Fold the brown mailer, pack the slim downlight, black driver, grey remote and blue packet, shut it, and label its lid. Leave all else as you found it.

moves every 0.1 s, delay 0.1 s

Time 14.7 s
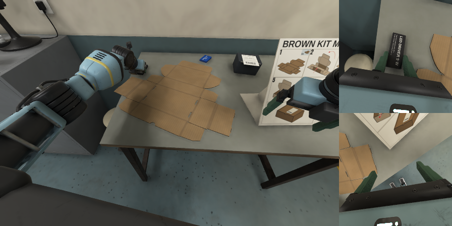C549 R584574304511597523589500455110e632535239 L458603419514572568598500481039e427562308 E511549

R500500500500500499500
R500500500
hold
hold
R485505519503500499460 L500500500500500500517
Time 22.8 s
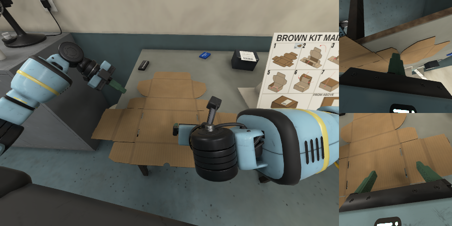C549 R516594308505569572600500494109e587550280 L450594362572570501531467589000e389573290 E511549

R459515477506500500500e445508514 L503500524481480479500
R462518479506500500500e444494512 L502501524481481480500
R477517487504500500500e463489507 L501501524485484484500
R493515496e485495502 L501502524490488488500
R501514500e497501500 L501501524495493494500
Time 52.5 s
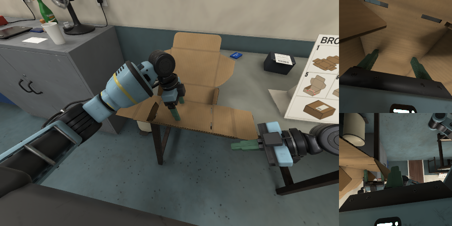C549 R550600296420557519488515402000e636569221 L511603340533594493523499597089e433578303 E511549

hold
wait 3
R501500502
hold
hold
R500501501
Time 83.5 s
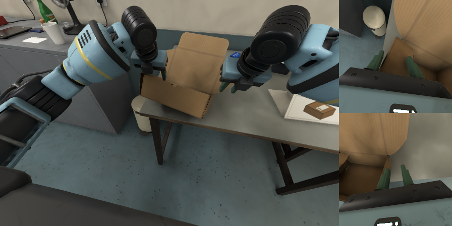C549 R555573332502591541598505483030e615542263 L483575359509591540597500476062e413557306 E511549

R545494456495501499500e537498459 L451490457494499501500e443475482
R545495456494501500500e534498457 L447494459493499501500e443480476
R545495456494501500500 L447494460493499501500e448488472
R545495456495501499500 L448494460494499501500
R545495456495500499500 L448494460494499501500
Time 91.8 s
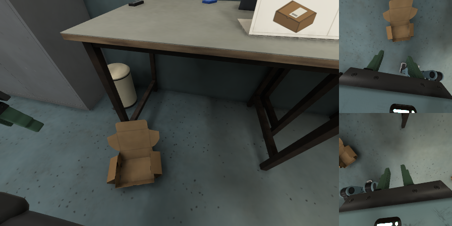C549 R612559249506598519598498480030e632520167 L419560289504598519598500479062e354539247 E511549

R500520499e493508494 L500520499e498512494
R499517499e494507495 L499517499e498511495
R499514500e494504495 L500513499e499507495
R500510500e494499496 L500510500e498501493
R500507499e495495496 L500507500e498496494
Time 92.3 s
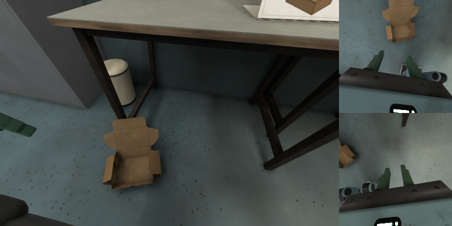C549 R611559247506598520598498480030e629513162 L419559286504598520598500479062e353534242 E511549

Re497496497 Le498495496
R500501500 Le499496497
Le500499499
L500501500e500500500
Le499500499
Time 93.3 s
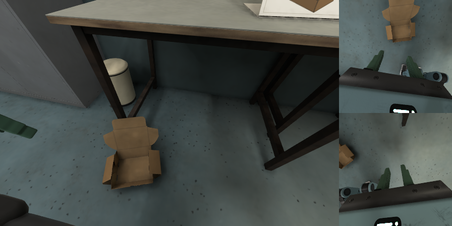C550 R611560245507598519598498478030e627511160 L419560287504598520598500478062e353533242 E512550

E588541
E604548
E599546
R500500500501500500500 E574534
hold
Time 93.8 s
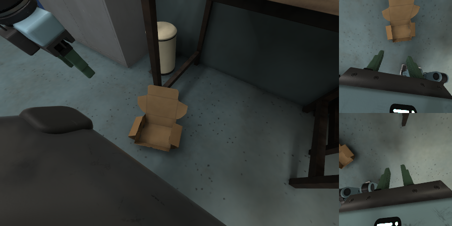C562 R607556197514598515578498438030e583507113 L452556319513598516578500437062e373529308 E538562

hold
hold
hold
hold
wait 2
L508527508500500500483
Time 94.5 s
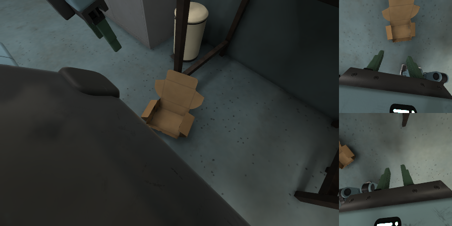C564 R603555187516598514572498430030e571507106 L461555324514598514571500430062e381528321 E544565

L515554517500498499500
L517566518499488496500
L518565516499477492500
L518565514499472490500
L517566511499471490500
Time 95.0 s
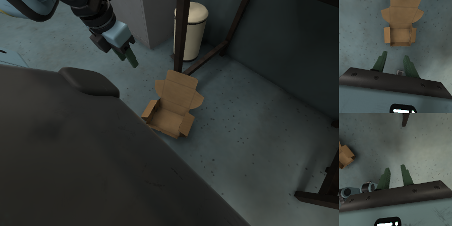C564 R603555187516598514572498430030e571507106 L469584332518597516585493448045e383533323 E544565

L515567506499471490500
L514568500499471489500
L512568493499471489500e509544499
L510567486499471490500e511547496
L508566481498471490500e510553488
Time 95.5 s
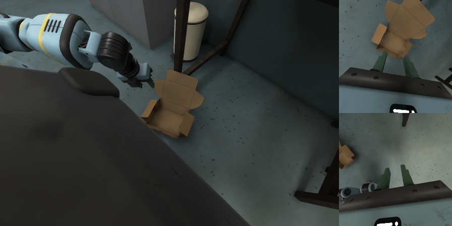C564 R603555187516598514572498430030e571507106 L477619333525594525597475498045e388556324 E544565

L506565478498471489500
L505565476499471490500
L506564476499471490500
L506565475499471490500e510555459
L505565475499471490500e512551453
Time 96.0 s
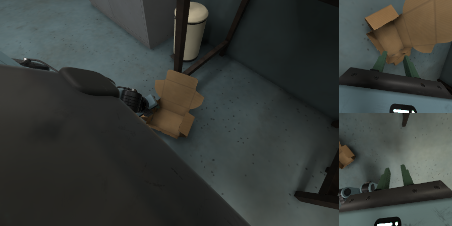C564 R603555187516598514572498430030e571507106 L480654322526590536578459547045e393586308 E544565

L505564475498471490500e513551438
L505564475498472490500e516547431
L505564475499477492500e522541426
L505560477500483494500e527533426
L502538484500490497500e519518451
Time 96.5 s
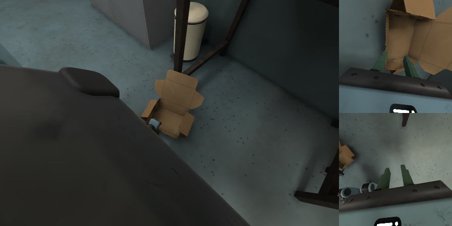C565 R603555187516598514572498430030e571507106 L483688309522587544541451577045e404609272 E544565

L500514493e507505481
hold
hold
L505518510500500499487e515507491
L509535520e532513485
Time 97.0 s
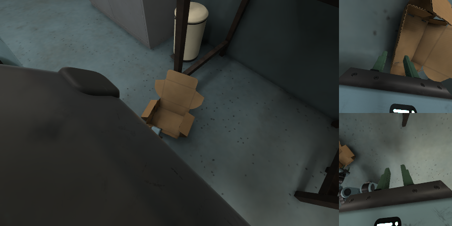C564 R603555187516598514572498430030e571507106 L484696307521587546536450579045e408612266 E544565

L509534518e534512487
L506525513e527508491
L505520510e524506494
L505518509e522505497
L503511505e514503498
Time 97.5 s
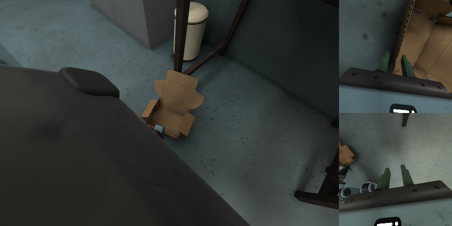C564 R603555187516598514572498430030e571507106 L488711315521587545535450579032e423616262 E544565

L501504502
hold
L500500500500500500468
hold
hold
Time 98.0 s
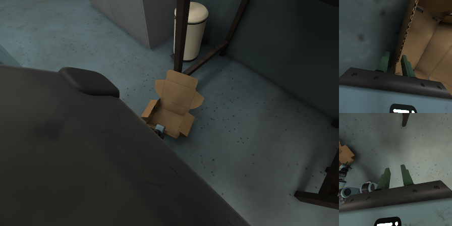C564 R603555187516598514572498430030e571507106 L488713316521586545535450579023e424616262 E544565

hold
hold
hold
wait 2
L500499499501500500500
L497494491504500498500e497499478
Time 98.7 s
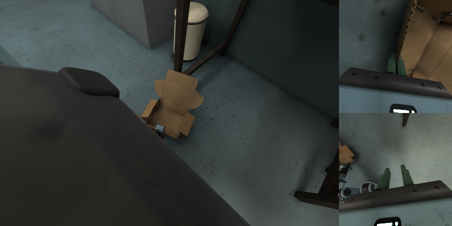C564 R603555187516598514572498430030e571507106 L488713316521586546535449579003e424616261 E544565

L493489481507500497500e495497457
L489487477508500496500e498494446
L489485479508500496500e500491448
L490476489507502497500e487490467
L493465499505505498500
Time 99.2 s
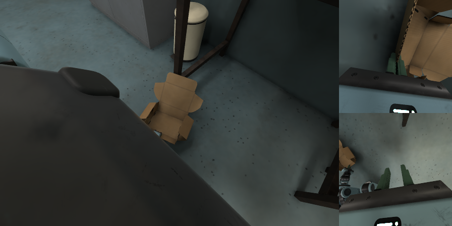C564 R603555187516598514572498430030e571507106 L483705306527579556533438571003e421613239 E544565

L494460504503507498500
L495459503502508498500
L495460504503508498500
L495460504503508498500e466487512
L495460504503508498500e466486514
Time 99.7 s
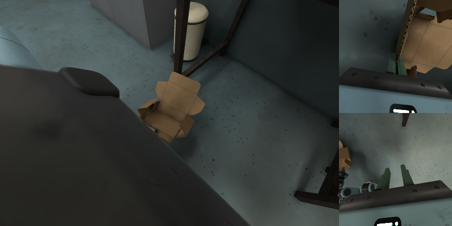C564 R603555187516598514572498430030e571507106 L480683308536575555540434564003e401606242 E544565

L495460503503508499500e468485515
L495460503504507498500e471484515
L496463504503507498500e473484515
L498477502502505499500e484490510
L499492501
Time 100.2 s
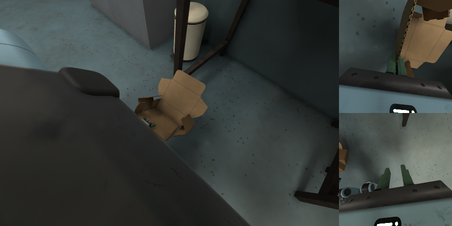C564 R603555187516598514572498430030e571507106 L478664309544573553546431556003e387599250 E544565

hold
hold
hold
hold
B498497500
B495494500
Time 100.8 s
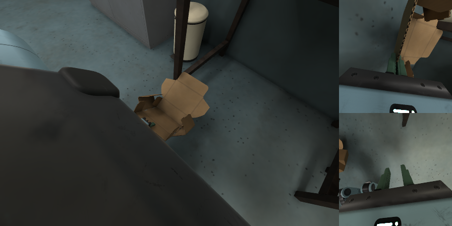C565 R603555187516598514572498430030e571507106 L477664309545572553547431555003e387599250 E544565

L500499500 B491489500
B487485500
L500499500501500499500 B483481500
B480477500
B478474500
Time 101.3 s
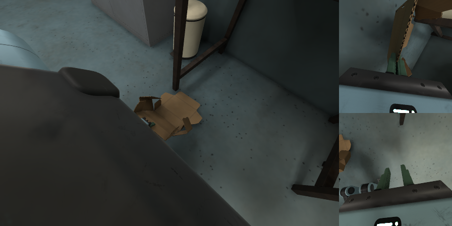C565 R603555187516598514572498430030e571507106 L477664309545572553546430555003e387599250 E544565

B475471500
B473468500
B471466501
B469464501
B468463500
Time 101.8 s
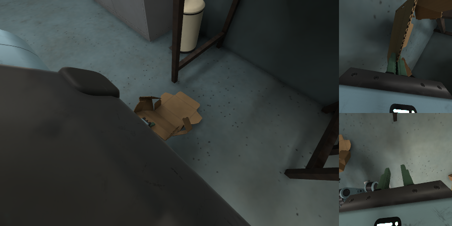C565 R603555187516598514572498430030e571507106 L477664309545572553546430555003e387599249 E544565

B468462500
B468462500
B467462500
B468463500
B469464500
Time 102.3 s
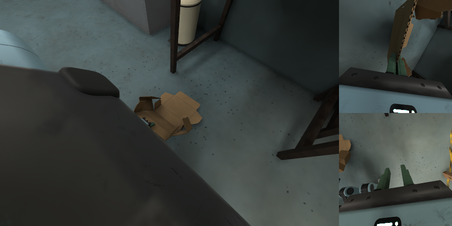C564 R603555187516598514572498430030e571507106 L477664310545572553546430555003e387599250 E544565

B471466500
B473468500
B476471500
B478474501
B481478501
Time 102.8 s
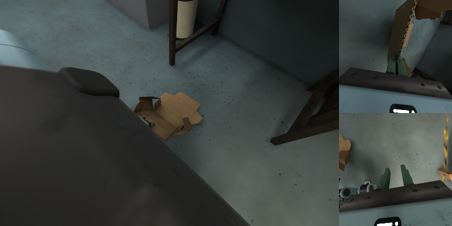C564 R603555187516598514572498430030e571507106 L477664309545572553546430555003e387599250 E544565

B484482500
B488486500
B491490500
B495494500
hold
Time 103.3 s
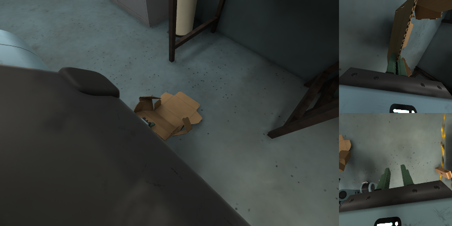C564 R603555187516598514572498430030e571507106 L477664310545572553546430555003e387599250 E544565

hold
hold
hold
hold
R500499500 L500498500e502500496
R500496500e498492500 L500495500e504499488
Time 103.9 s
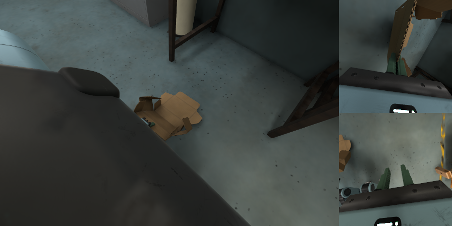C565 R603555187516598514572498430030e571507106 L477664309545572553546430555003e387599249 E544565

R500491500e496486500 L500491500e507496482
R500487499e497484500 L500487500e507493481
R499483500e498482500 L500483500e507490482
R499479500e498480500 L500479500e506487483
R499475499e498478499 L500474500e506485484
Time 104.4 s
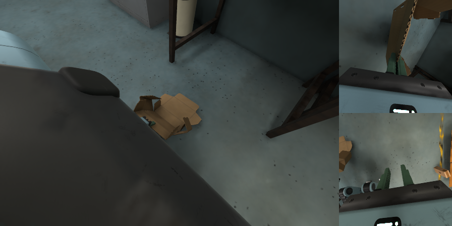C565 R603553188516598514572498430030e570503107 L478662310545572553546431555003e391600242 E544565

R500472499e499478499 L501472501501500499500e506484486
R500475500e500479499 L501475501e505484489
R500479500e501480499 L500479501e505484491
R500480500e501480498 L500479500e505484491
R500481500e501481498 L501480500e505483492
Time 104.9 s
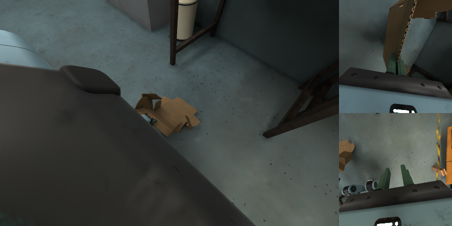C564 R606551190516598514572498430030e573503110 L481660313545571553546430555003e396603239 E544565

R500480500501500499500e501480498 L501479500e505483493
R500480500e501480498 L501479501e505482493
R500478500e502479499 L500478501e505481493
R500479500e503479499 L500479500e504481493
R500478500e503479499 L500478500e504481493
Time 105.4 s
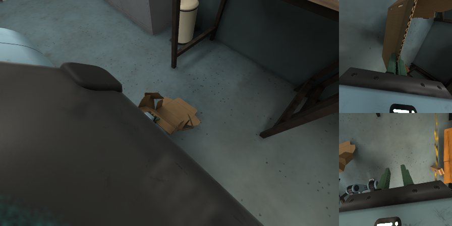C564 R609553194517597515572498430030e577505112 L484662317545571553546430555003e402606239 E544565

R500479500e503479500 L500479500501500500500e504481494
R500480500e503480499 L500480500e504481494
R500480500e503480499 L500479500e505481494
R500480500e503480500 L500479500e505481495
R500479500e503480500 L500479500e505481494
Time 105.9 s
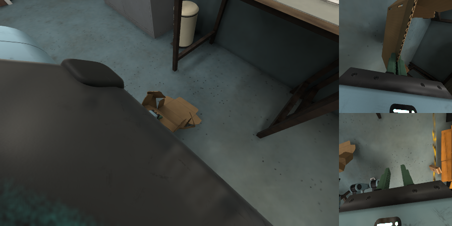C564 R612555197517597515572498430030e582508115 L488664320545571554546430555003e407610239 E544565

R500480500e503481500 L500480500e505481495
R501479500e503481500 L500479500e505481495
R501479501e502480500 L500479500e505481495
R500479501e502480500 L500479500e505481495
R500480500e502481500 L500479500e505481495
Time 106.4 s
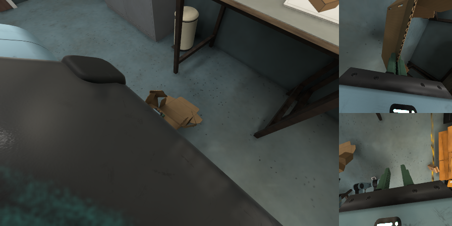C564 R615557201517598514572498430030e586510118 L491666323545571554546430555003e413612240 E544565

R500479500e502481500 L500479500e505481494
R500479500e501480501 L500479500e506481494
R500480500e501480501 L500479500e506481494
R500480500e501480501 L500480500e506481494
R500480500e501480501 L500480499e506481494
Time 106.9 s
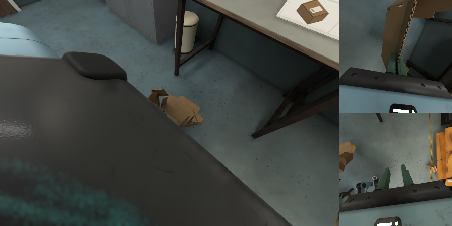C564 R618558203517598514572498430030e589512121 L493667326545571554546430555003e418614239 E544565

R500480500e501480501 L500480499e507481494
R501482500500500501500e501480501 L499482500e507481494
R501486500e501482501 L500485500e508483494
R500490501e501488501 L500489500500500500500e508488494
R500494500e501494501 L500493500e508493494
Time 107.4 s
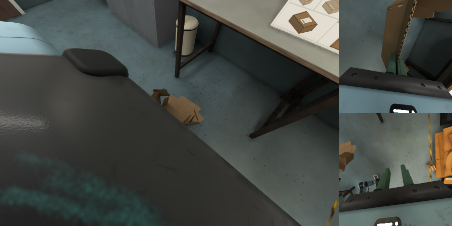C564 R620560205516598514572499430030e591513123 L495669328545572553546430555003e424615238 E544564

R500498500e501498500 L499497500e506498495
L500499500e503500498
hold
hold
hold
L501478515
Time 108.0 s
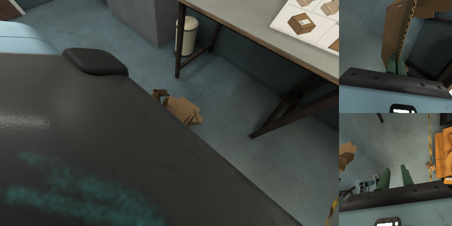C564 R620560206516598514572499430030e592513123 L495669328545572553546430555003e426615237 E544565

L503457530
L504448537500501500500
L504449537
L503448536501501500500e505509544
L504448534e507507547
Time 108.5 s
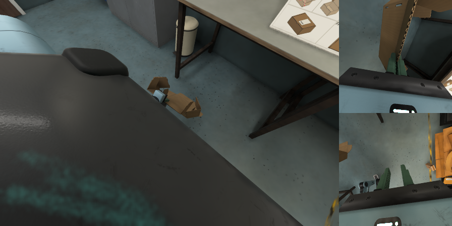C564 R620560206516598514572499430030e592513123 L497647344545572552547431555003e428620255 E544565

L504447531501501500500e512504547
L506444527e517502547
L507442522e520499548
L509441518501501500500e523495549
L510440513e526491549
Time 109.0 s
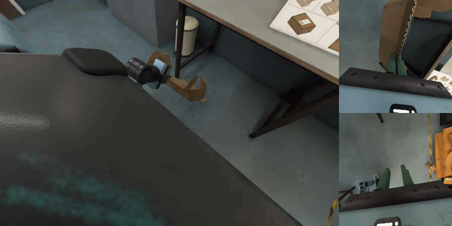C565 R620560206516598514572499430030e592513123 L499617358546572552548431554003e437621281 E544565

L510439508
L511440502500501500500
L512441498
L510449497
L509458497501501499500e502475544
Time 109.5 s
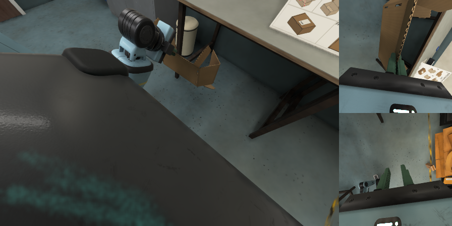C565 R620560206516598514572498430030e592513123 L505586360547572551548431553003e454612305 E544565

L508464498e471465556
L508460497e461449565
L510451496500501500500e469433565
L512445495e481425557
L512443494e492425545
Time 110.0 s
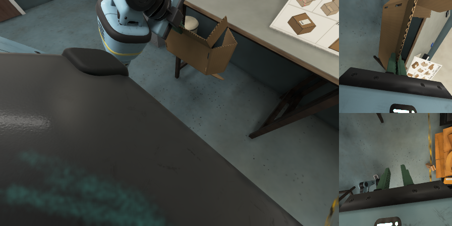C565 R620560206516598514572498430030e592513123 L510562358547572551549430552003e441583336 E544565

L513443493e502428533
L516444491500501499500e508430524
L520445487500502499500e514432516
L523446482e517435510
L527448478e523436503
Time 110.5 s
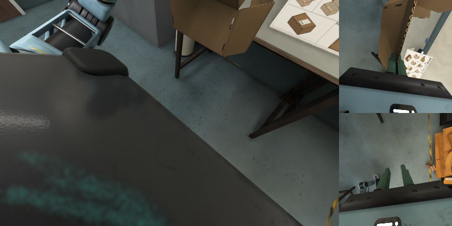C565 R620560206516598514572498430030e592513123 L519532352548572550550431552003e447546348 E544565

L529451475e524437497
L532453472501502499500e522437491
L533457469e520438486
L534460466e519438480
L536462465500501499500e524445475
